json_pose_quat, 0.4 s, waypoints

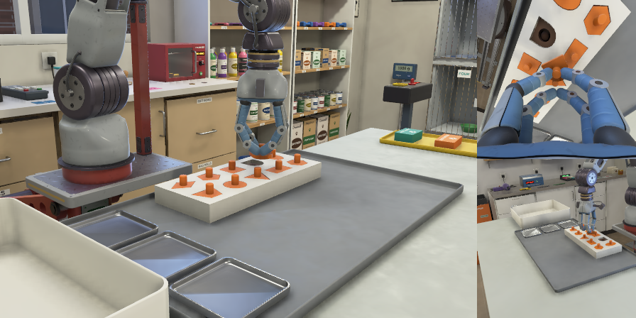R 713 106 95, 0 0 -100, 83 56 0, 9, tips 19 -12 146, 18 13 146, -18 6 144, -18 -6 144. Base. Camera 1270 -583 318, -64 72 -27, 74 67 1
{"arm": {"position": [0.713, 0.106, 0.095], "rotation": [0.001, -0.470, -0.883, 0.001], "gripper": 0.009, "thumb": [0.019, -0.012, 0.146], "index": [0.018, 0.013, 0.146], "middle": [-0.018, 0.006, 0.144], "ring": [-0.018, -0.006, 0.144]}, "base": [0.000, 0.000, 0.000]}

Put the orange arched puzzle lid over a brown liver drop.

{"arm": {"position": [0.685, 0.136, 0.090], "rotation": [0.001, -0.251, -0.968, -0.003], "gripper": 0.000, "thumb": [0.019, -0.002, 0.143], "index": [0.018, 0.000, 0.140], "middle": [-0.018, 0.000, 0.141], "ring": [-0.018, 0.000, 0.141]}}
